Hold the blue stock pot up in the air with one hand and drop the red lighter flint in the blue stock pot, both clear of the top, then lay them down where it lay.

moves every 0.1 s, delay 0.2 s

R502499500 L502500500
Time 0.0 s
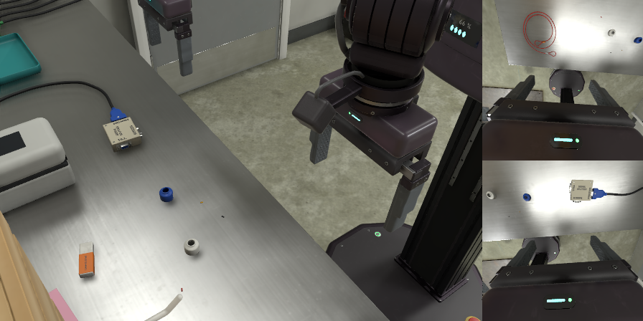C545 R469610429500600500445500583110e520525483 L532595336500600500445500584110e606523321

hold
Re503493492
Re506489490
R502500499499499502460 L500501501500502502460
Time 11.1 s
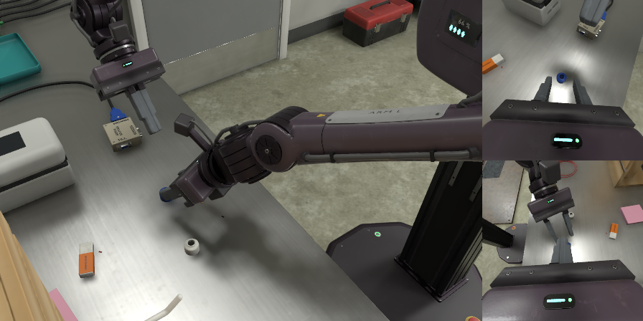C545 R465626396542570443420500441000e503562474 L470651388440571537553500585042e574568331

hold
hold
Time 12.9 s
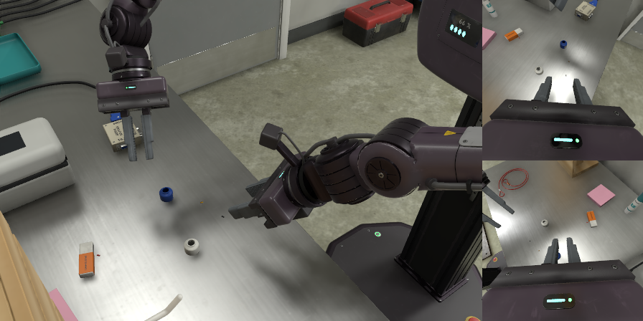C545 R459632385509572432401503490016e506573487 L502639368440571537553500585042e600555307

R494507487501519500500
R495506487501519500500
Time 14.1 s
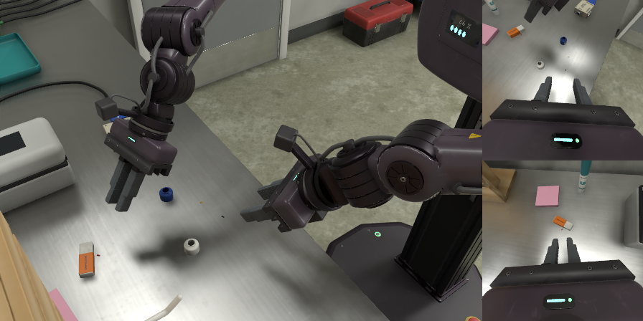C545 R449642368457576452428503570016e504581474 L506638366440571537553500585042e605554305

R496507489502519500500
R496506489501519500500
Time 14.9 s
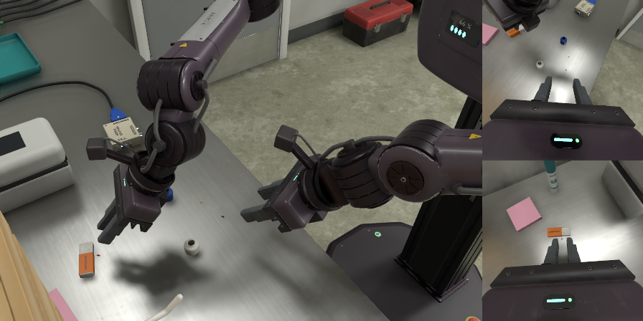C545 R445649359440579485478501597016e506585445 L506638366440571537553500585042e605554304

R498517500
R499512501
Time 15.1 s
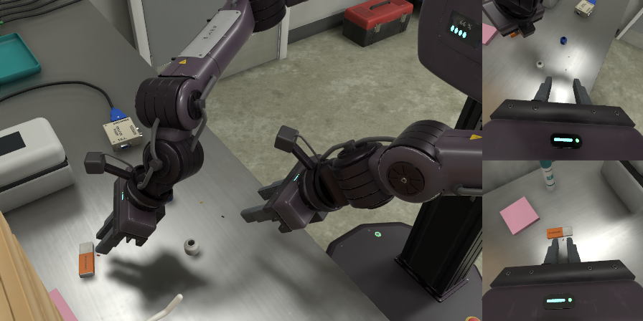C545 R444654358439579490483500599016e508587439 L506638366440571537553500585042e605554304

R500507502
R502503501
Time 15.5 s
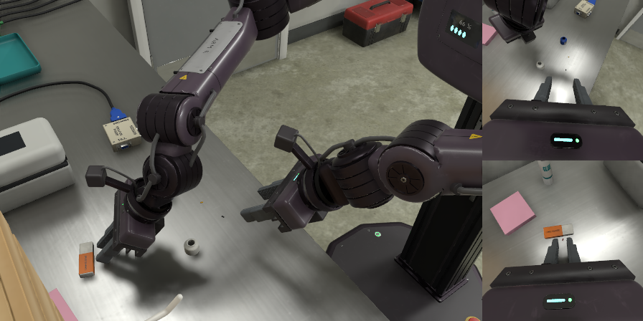C545 R443659358439579490484500599016e510589437 L506638366440571537553500585042e605554304

L501500500
hold
L501500499
hold
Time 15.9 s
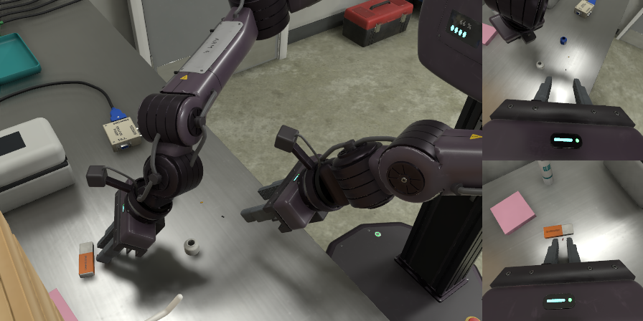C545 R443659358439579490484500599016e510589437 L506638366440571537553500585042e605554304

hold
hold
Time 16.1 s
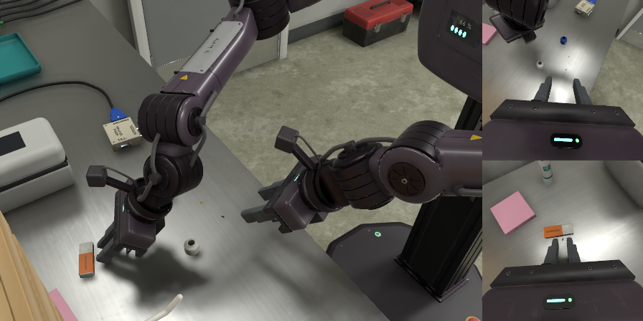C545 R443659358439579490484500599016e510589437 L506638366440571537553500585042e605554304

R498500500
R495500499
R492500499
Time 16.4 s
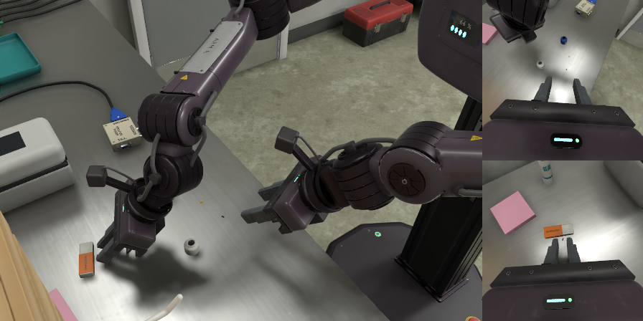C545 R443659358439579490484500599016e510589437 L506638366440571537553500585042e605554304

R492500500
R496500501
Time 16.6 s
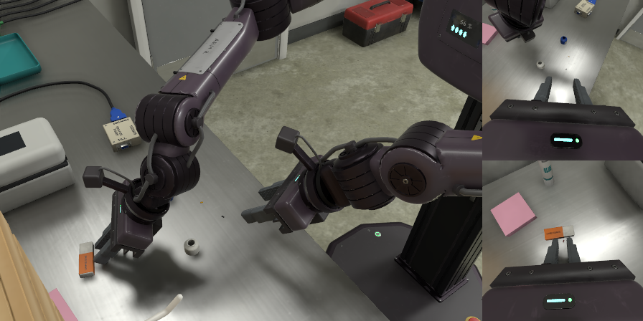C545 R442659357439579490484500599016e510589436 L506638366440571537553500585042e605554304

hold
hold
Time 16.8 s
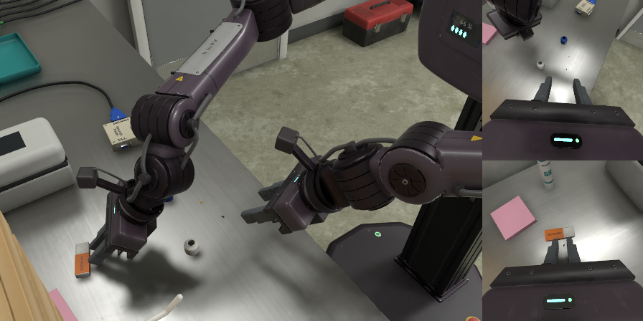C545 R440659357439579490484500599016e511589434 L506638365440571538553500585042e605554304

R501501502
R501501503500500500496
hold
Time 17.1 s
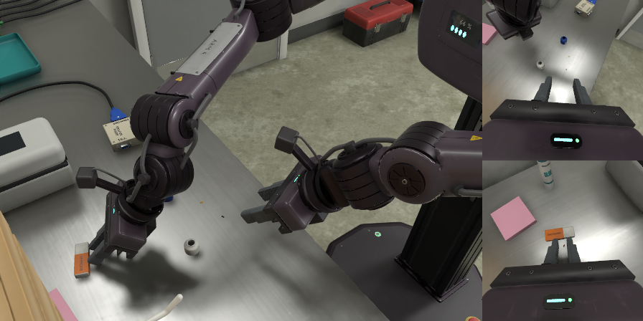C545 R440659357439578490484500599016e511589434 L506638366440571538553500585042e605554304

R500501503
hold
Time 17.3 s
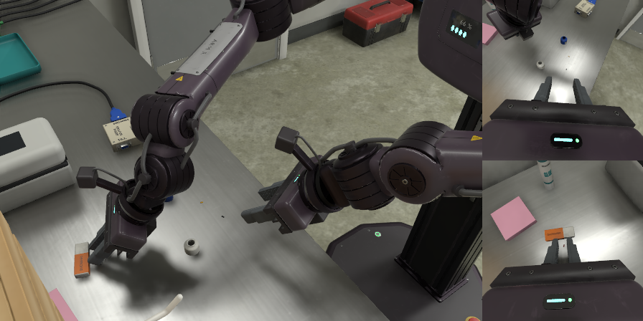C545 R440659357439578490484500599016e510589435 L506638366440571538553500585042e605554304

R501501502500500499497
hold
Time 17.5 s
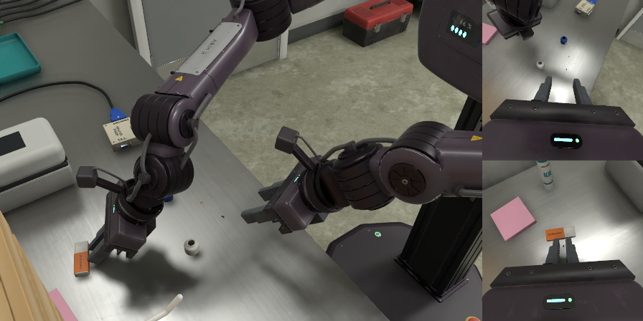C545 R439659357439578490484500599012e510589435 L506638366440571538553500585042e605554304

R501501502501500500497
hold
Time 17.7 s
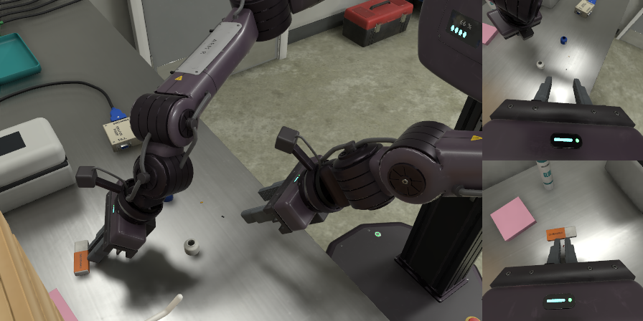C545 R439659357439579489484501599008e510589435 L506638366440571538553500585042e605554304

R502501502500500500497
R502501502
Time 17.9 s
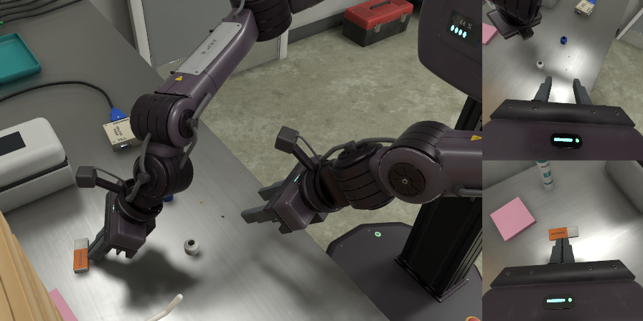C545 R439659357439578490484500599002e510589435 L506638366440571537553500585042e605554304

hold
hold
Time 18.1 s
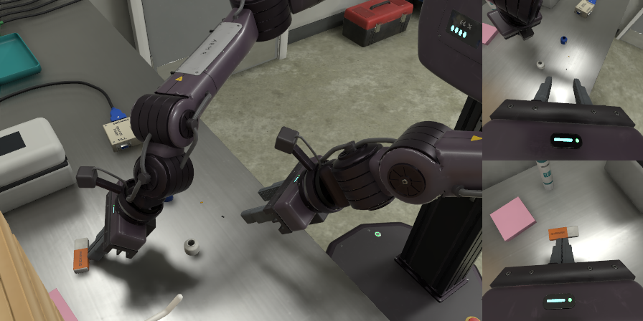C545 R439659357438578490484500599001e510589435 L506638365440571538553500585042e605554304

R502487503
R503475505501499499500
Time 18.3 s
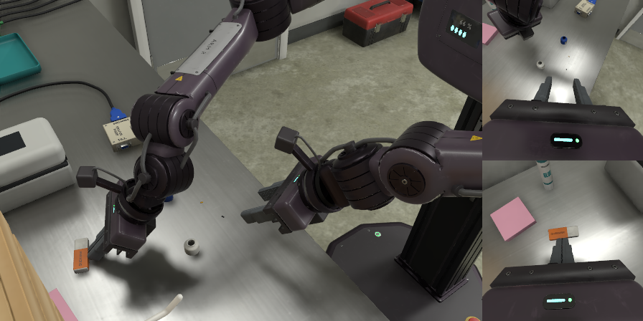C545 R439659357438578490484500599001e510589435 L506638366440571538553500585042e605554304

R503475505500493500500e491488515
R505485508499486500500e489492526
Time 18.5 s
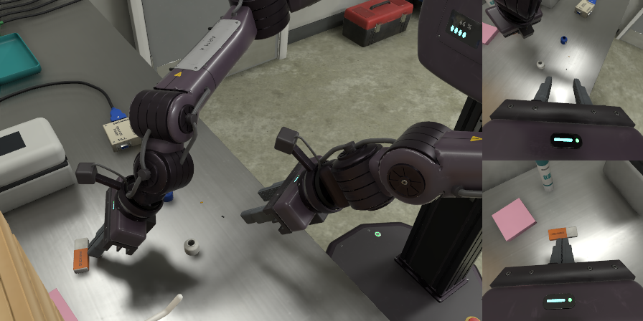C545 R440656358439578490483500599001e510588436 L506638365440571538553500585042e605554304

R506490510499482500500e489495534
R507491511498481500500e491495535
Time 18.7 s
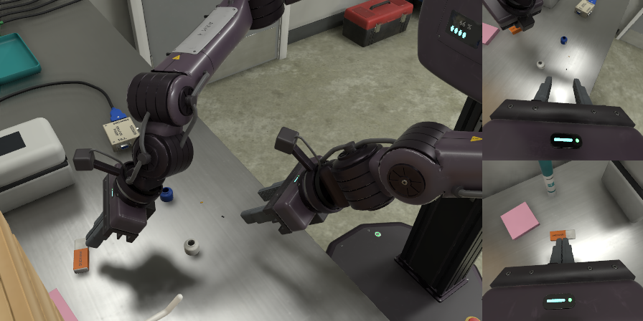C545 R440651359440578485476500597001e508586439 L506638365440571538553500585042e605554304

R508492511498482500500
R509492511499482501500
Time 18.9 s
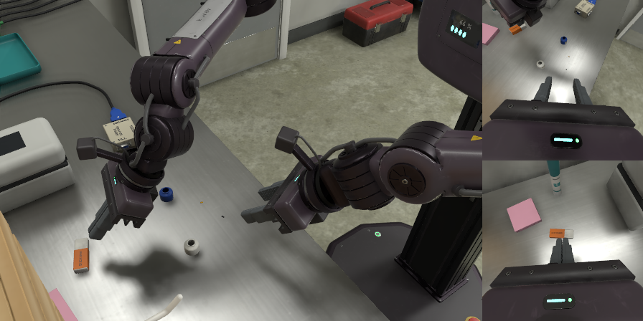C545 R442649361442578476463501593001e505584448 L506638366440571538553500585042e605554304

R509491511499481501500
R508491511499481500500
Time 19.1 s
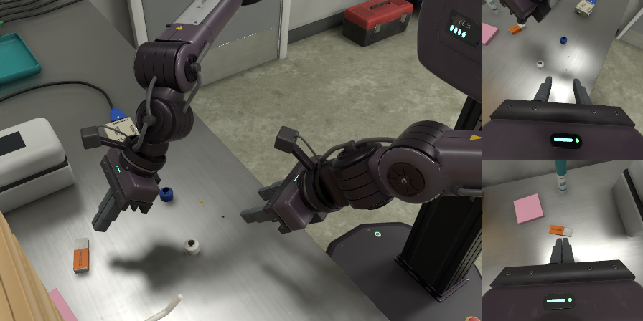C545 R443648363446578467450502587001e504583456 L506638366440571537553500585042e605554304

R508491511499482500500
R509491511498482500500
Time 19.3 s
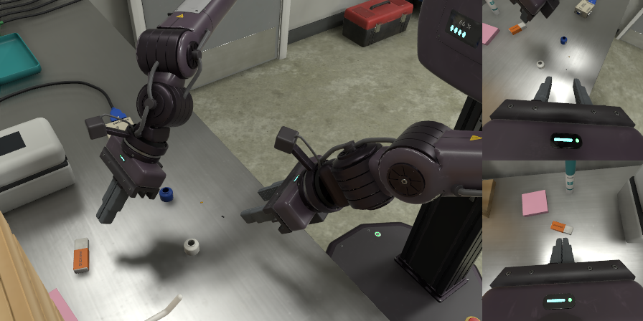C545 R445646366451577459438502578001e503582464 L506638366440571538553500585042e605554304

R509490511498481500500
R509491512499481500500
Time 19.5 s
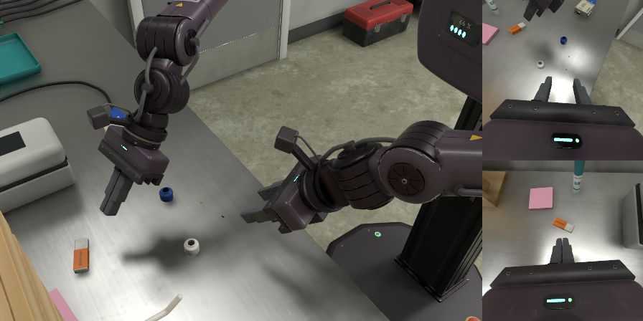C545 R447644368457577452428502569001e503581470 L506638366440571538553500585042e605554304

R509491511499482501500e502493515
R509491511499482501500e502492513
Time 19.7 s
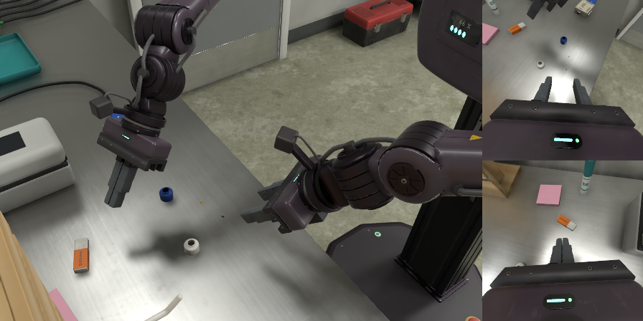C545 R448642371464576445418503557001e504580476 L506638366440571537553500585042e605554304

R510491512499481500500
R510491512499481500500 L500500501
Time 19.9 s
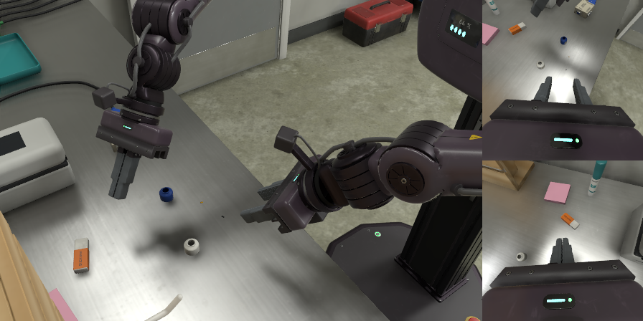C545 R450640373472575440411503545001e504579480 L506638366440571537553500585042e605554304

R509491512498482500500 L491502506
R510491513499482500500 L481506512
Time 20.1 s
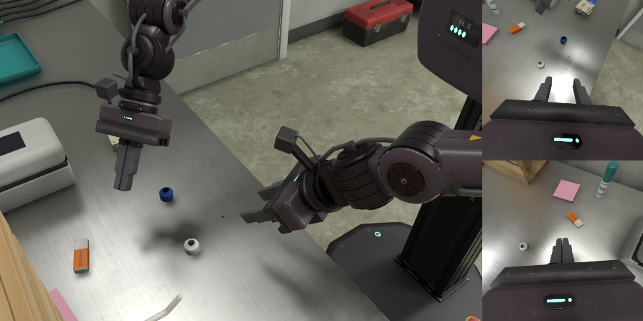C545 R452638376481575436405503532001e505577483 L506638366440571537553500585042e605554304

R510492513499481500500 L475509516e470507517
R509491513499481500500 L472509518
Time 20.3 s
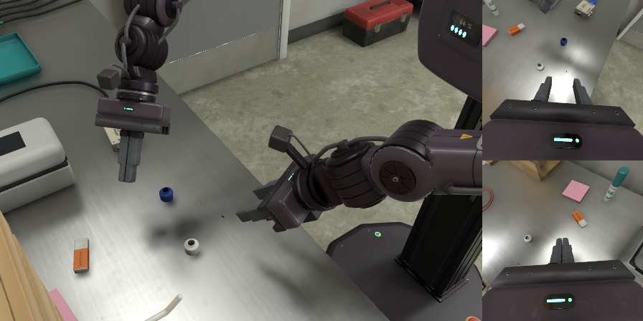C545 R454637378490574433402503518001e506576485 L503639367440571537553500585042e603555305

R510491514499482500500 L472509518
R510490513499482501500 L472509518
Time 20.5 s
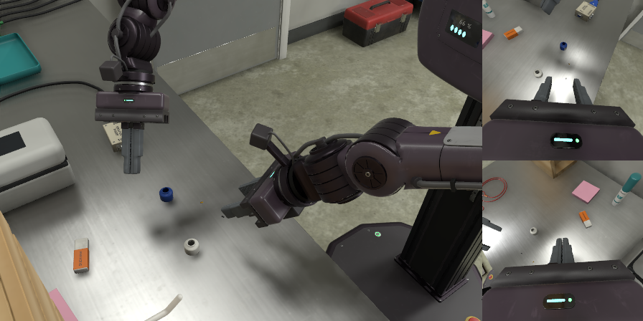C545 R456635381500573432400503504001e506575486 L496642371441571537553500585042e597556309

R511492513499482501500 L473509517
R511491513499481500500 L472509517e474513525
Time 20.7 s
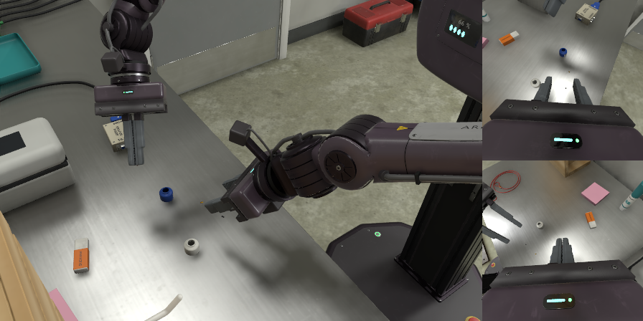C545 R458633385509573432401502490001e506573486 L490644376441571538553500585042e591559313

R511491514499481500500 L472509517e474513528
R510491513499482500500 L473509517e478514527
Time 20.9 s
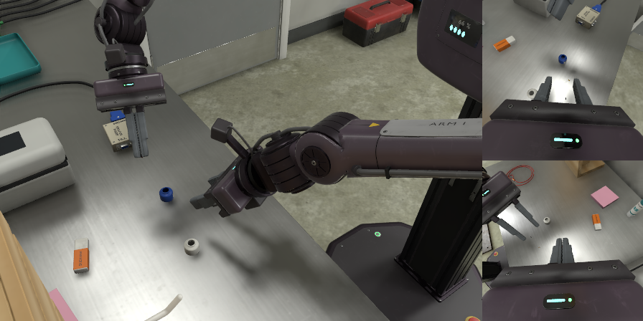C545 R460631388518572433403502476001e505572486 L483646380441571538553499585042e585562318

R510493514500482500500 L479507514500499501500e483513523
R510492512499483501500 L485504510
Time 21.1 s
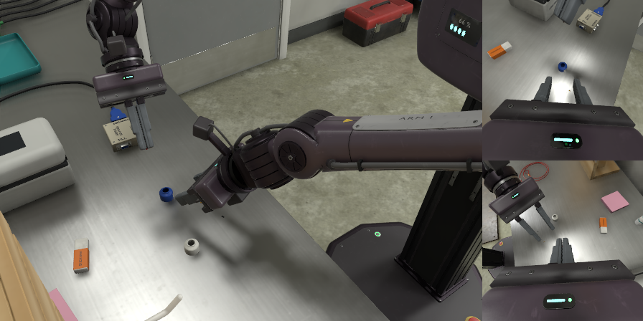C545 R462629391527571435408501462001e505569483 L476648384441571538553499585042e580564324

R509492509499487501500 L493501505
R507495506500492500500 L499499501
